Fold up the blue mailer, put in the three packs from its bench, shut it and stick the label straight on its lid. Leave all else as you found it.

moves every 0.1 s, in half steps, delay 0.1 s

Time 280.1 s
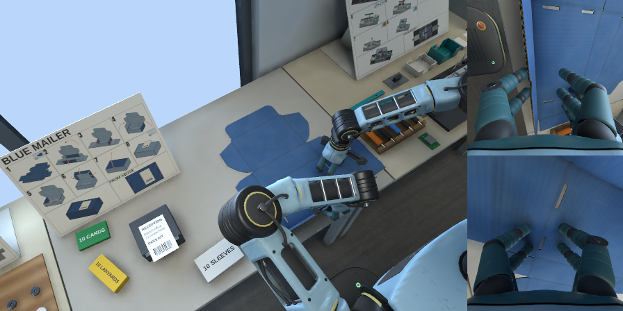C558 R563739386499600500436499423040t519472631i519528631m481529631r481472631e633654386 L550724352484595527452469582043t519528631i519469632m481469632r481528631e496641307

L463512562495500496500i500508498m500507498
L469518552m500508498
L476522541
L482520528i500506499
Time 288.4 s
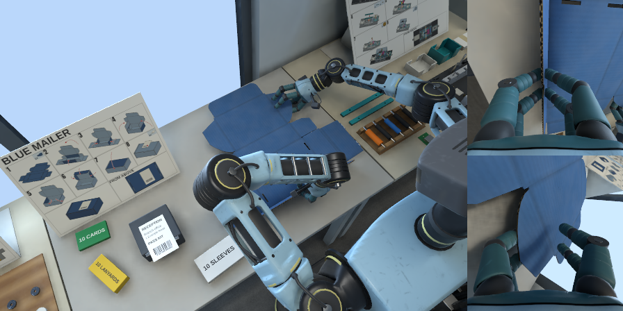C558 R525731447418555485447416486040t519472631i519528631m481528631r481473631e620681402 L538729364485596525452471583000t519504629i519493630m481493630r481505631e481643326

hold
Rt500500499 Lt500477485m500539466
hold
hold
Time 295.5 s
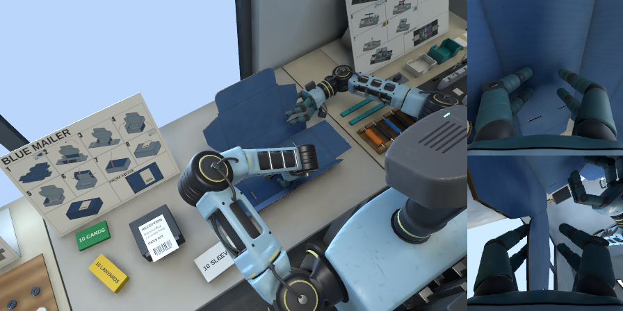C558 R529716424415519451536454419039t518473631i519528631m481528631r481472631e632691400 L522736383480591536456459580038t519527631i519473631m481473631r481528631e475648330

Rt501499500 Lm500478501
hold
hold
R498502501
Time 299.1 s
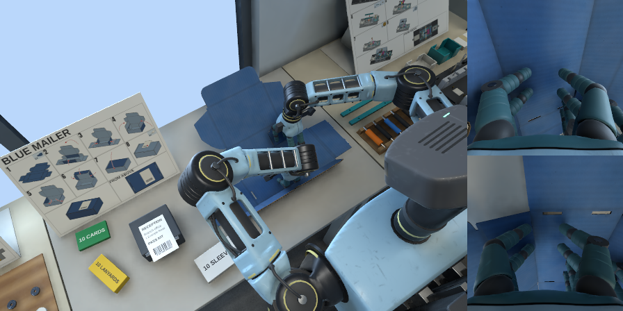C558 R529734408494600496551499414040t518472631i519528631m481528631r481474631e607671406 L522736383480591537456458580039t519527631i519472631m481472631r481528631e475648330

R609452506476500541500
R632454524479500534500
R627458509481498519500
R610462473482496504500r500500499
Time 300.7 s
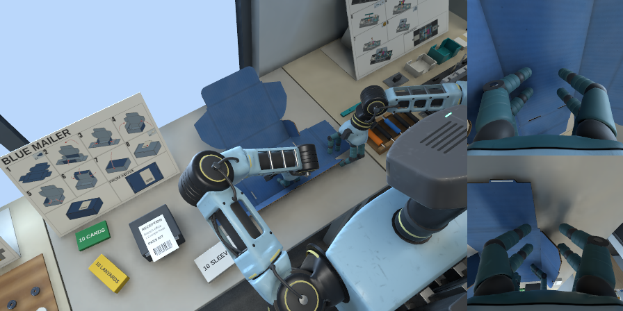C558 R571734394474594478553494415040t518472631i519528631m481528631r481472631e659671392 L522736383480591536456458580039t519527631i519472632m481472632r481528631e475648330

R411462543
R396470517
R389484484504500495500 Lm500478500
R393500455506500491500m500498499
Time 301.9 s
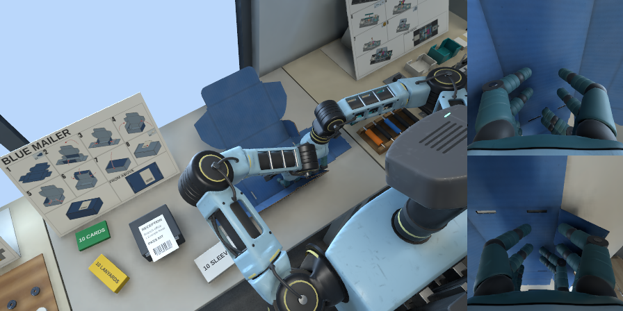C558 R542734386481597489551500414039t518472631i519527631m481527631r481472631e628673405 L522736383480591536456458580039t519527631i519472631m481472631r481528631e475648330

Lm500478500
hold
Ri500502501
R504482495 Li500476500
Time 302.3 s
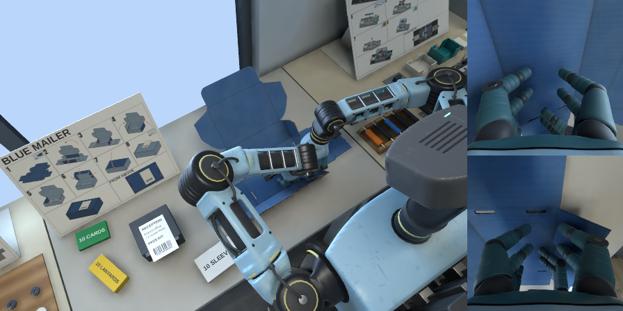C558 R542734386481597488551500414039t518472631i519527631m481527631r481472631e628673405 L522736383480591536456458580039t519527631i519472631m481472631r481528631e475648330

R511450491496498500500m500502500
R520416487493494500500m500501500
R529392489491486501500
R535398504498464508500i500499500
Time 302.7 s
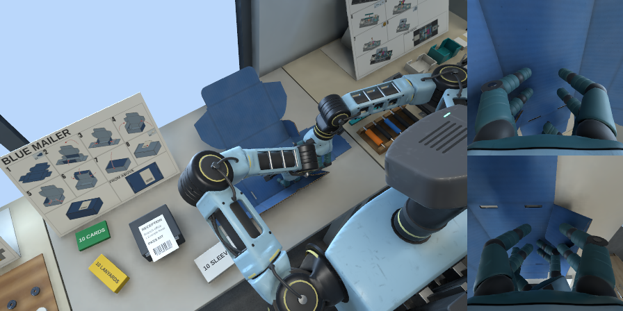C558 R545726384481597486552498415040t518472631i519529631m481528631r481472631e629671405 L522736383480591536456458580039t519527631i519472631m481472631r481528631e475648330

R537426534509432518500
R538458559520406525500
R536480574526392531500
R536490579530388533500 Lm500479501
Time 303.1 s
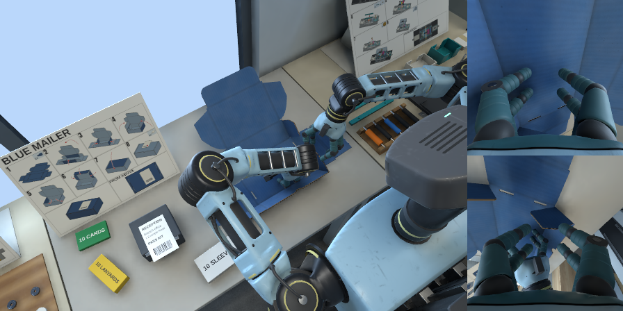C558 R550714390477596483580509440040t518472631i519528631m481528631r481472631e638667404 L522736383480591537456458580039t519527631i519472631m481472631r481528631e475648330

R535492580531388535500e550500479
R535494580533388534500
R535494580533388534500
R544510579529400532500
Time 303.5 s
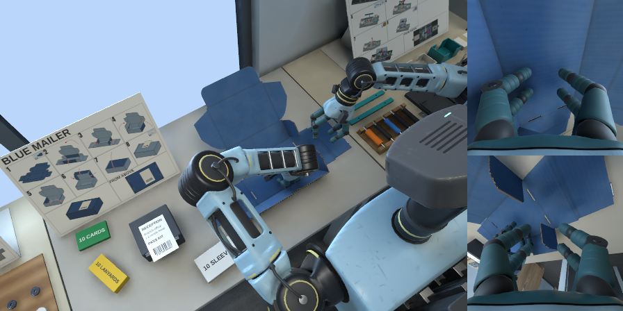C558 R556713403469593482595531502040t518472631i519528631m481528631r481472631e647668400 L522736383480591537456458580039t519527631i519472631m481472631r481528631e475648330

R558538575521422530500
R570566568512450523500
R579586560504476518500
R570590546500490512500
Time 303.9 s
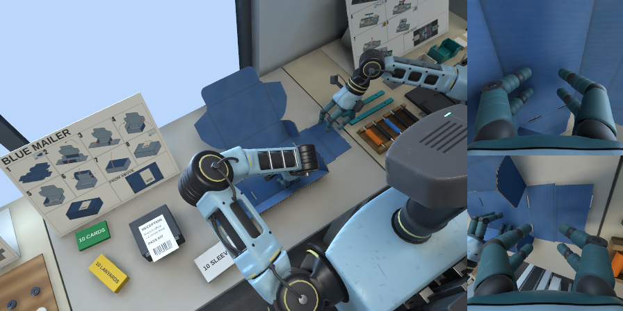C558 R565719415463590477579543544040t518472631i519528631m481528631r481472631e654670396 L522736383480591536456458580039t519527631i519472631m481472631r481528631e475648330

R552588531498498508500
R529568517
R513542506 Li500476501
hold
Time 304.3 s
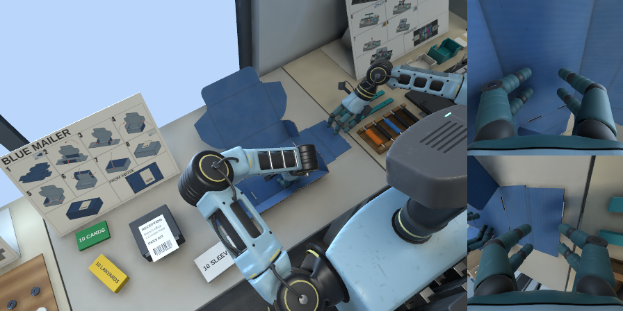C558 R574732420459588475575548545040t518472631i519528631m481528631r481472631e659673392 L522736383480591536456458580039t519527631i519472631m481472631r481528631e475648330

hold
hold
hold
R498510497
R495520496
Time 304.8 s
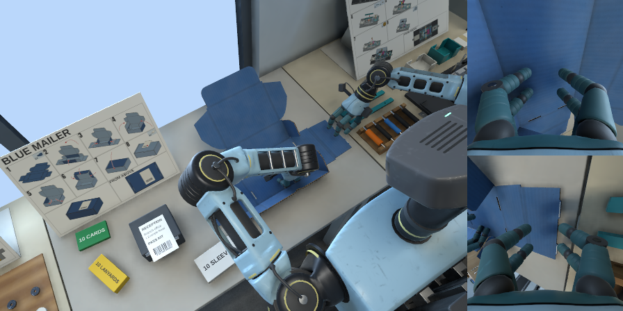C558 R574733420459588476576548545040t518472631i519528631m481528631r481472631e659673392 L522736383480591536456458580039t519527631i519472631m481472631r481528631e475648330

R494522494
R491516494
R486506492
R481504488i500501500
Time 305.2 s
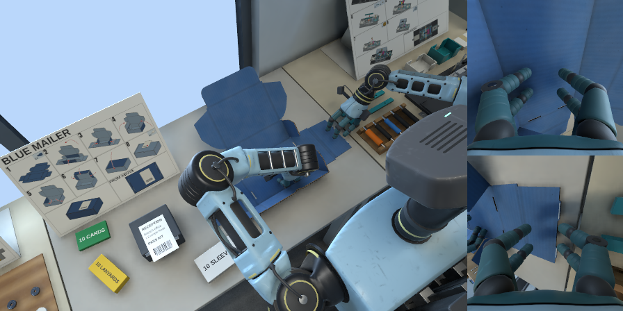C558 R574736420459588476576548545039t518472631i519528631m481528631r481472631e659674392 L522736383480591536456458580039t519527631i519472631m481472631r481528631e475648330

R481502488
R484500489i500502500 Lm500479502
R488490491
R490480492
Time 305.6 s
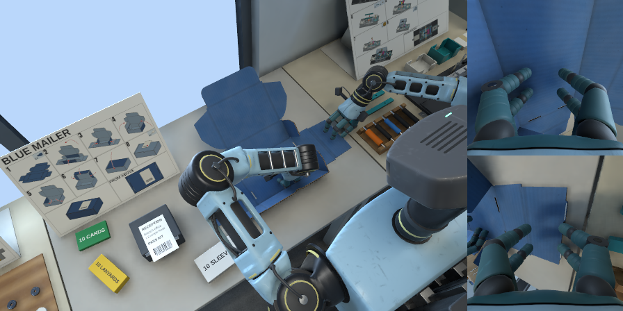C558 R571736419459588476576547545041t518472631i519529631m481529631r481472631e658674393 L522736383480591536456458580039t519527631i519472631m481472631r481528631e475648330

R488462491m500498500
R481444488i500497500m500496500
R470434481i500496499
R457436475i500494499m500493499
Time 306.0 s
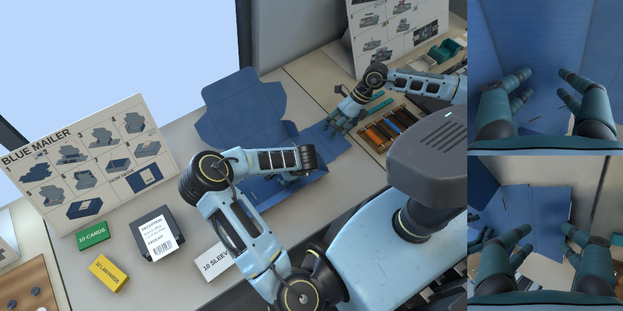C558 R570731418460588476576547545044t518472631i519533632m481533632r481472631e658673393 L522736383480591536456458580039t519527631i519472631m481472631r481528631e475648330

R448448469i500492499m500491499e474490518 Li500476501
R445462468i500491499m500489499e474490518
R452478471i500489499m500487499
R471494483i500489499m500487499
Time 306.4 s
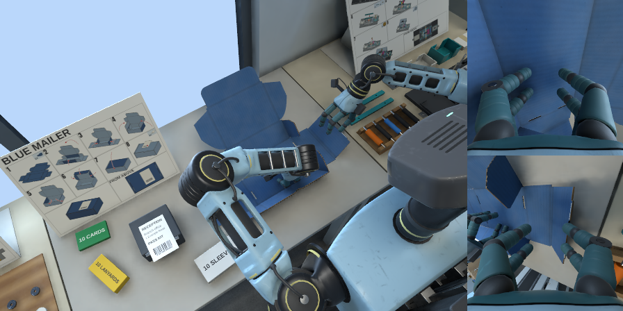C558 R565722415460589477576546545045t518472631i519534631m481535631r481472631e655671395 L522736383480591537456458580040t519527631i519472631m481472631r481528631e475648330

R522508512 Lm500478501
R574524544498500501500 Li500476502
R589562553i500501500
R577594545i500504501m500504501
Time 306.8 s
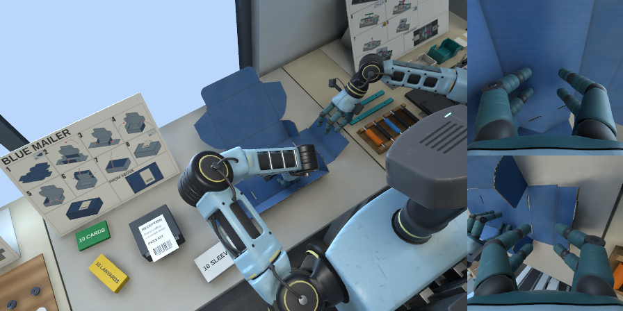C558 R565721415460588476576547545034t518472631i519522630m481521630r481472631e656671395 L522736383480591536456459580039t519527631i519472631m481472631r481528631e475648330

R539592521i500506501m500506501 Li500476501
R508562502m500506501
R480528486
R462506476
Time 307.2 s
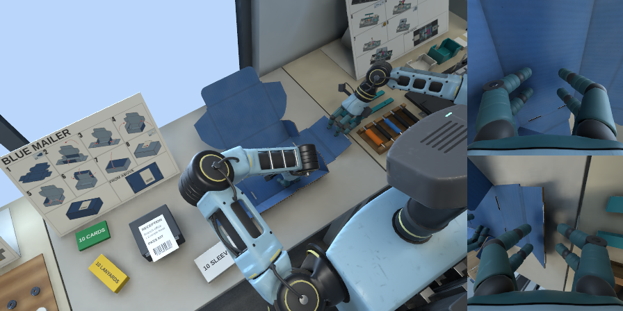C558 R574735420460588475576547545038t518472631i519527631m481526631r481472631e659673392 L522736383480591536456459580039t519527631i519472632m481472631r481528631e475648330

R449486470
R444466466m500501500 Lm500479501
R442442467499500503500
R441424466497500507500
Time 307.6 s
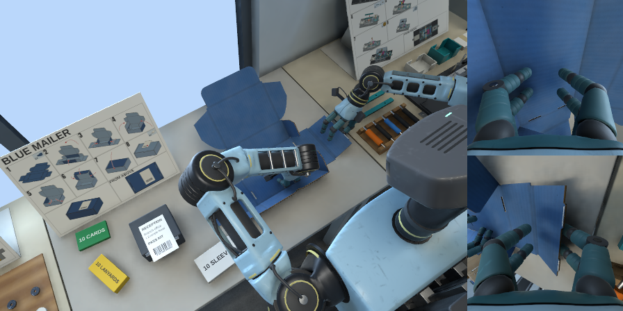C558 R569735417460588476576547545039t518472631i519528631m481527631r481472631e656674394 L522736383480591536456459580039t519527631i519472632m481472631r481528631e475648330

R434412461495500510500 Li500475500
R423408455493500511500e469482522
R412418448493500511500
R406434443493500511500
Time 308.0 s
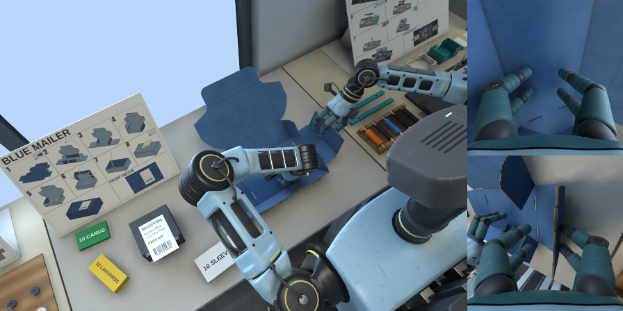C558 R559722411457587475575550544041t518472631i519529631m481529631r481472631e652673397 L522736383480591536456459580039t519527631i519472632m481472631r481528631e475648330

R407458444493500511500
R416476448493500511500i500498500m500498499
R443490465 Lm500479500
R476498484i500499500m500498499
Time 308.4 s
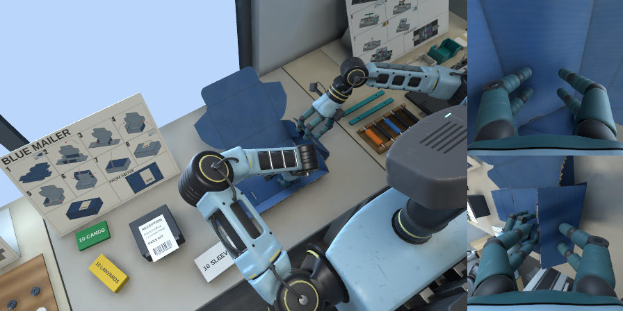C558 R542711401452583471571556542040t518472631i519529631m481529631r481472631e643672401 L522736383480591536456459580039t519527631i519472632m481472631r481528631e475648330

R532496518498500504500m500499500
R581494549499500506500m500500501 Li500476500
R619502572497500507500
R629514576497500507500 Li500476500m500480501
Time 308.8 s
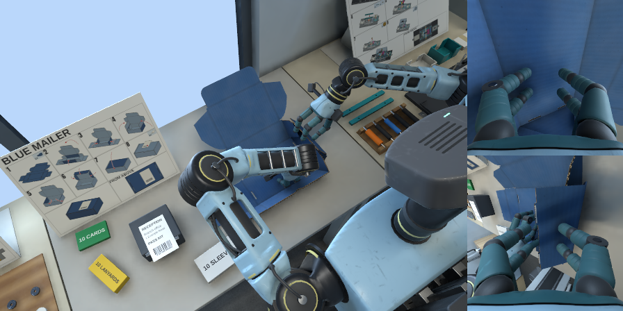C558 R542711401450581470570558541039t518472631i519528631m481527631r481472631e645672400 L522736383480591536456459580039t519527631i519472631m481471631r481528631e475648330

R598518557
hold
hold
hold
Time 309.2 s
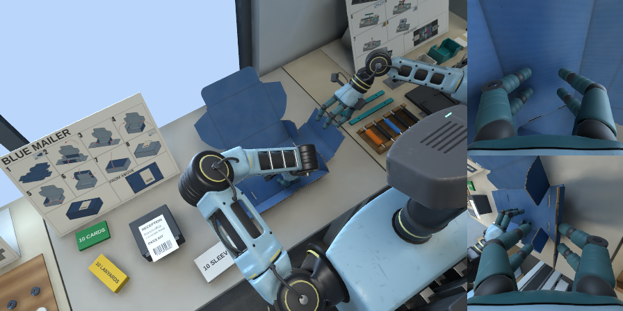C558 R560712412447579469568562540039t518472631i519528631m481528631r481472631e657671394 L522736383480591536456458580039t519527631i519472631m481471631r481528631e475648330

hold
hold
R514458503504504488500t500488500i500512500m500512499r500488500 L498520497498500492500
R523424503508512479500t500485500i500515500m500515499r500485500 L496522498495500484500m500481501
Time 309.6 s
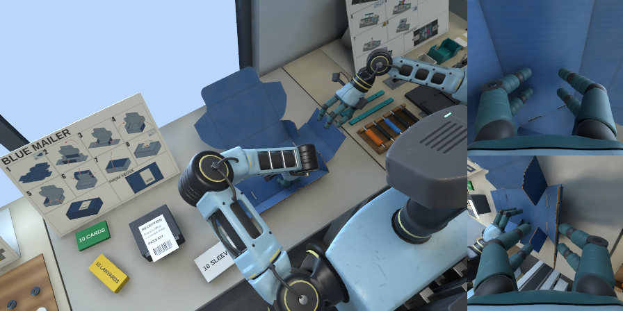C558 R561713412447579469568561540039t518472631i519528631m481528631r481472631e657671394 L522736383480591536456459580040t519527631i519472631m481471631r481528631e475648330

R516424476505538469500m500513500 L494522499493502476500
R499456444500564465500 L494522499492502475500m500481501
R481490420495584465500e499480503 L493522500490502473500
R475508410493594466500e483482515 L493522500490500473500m500485501
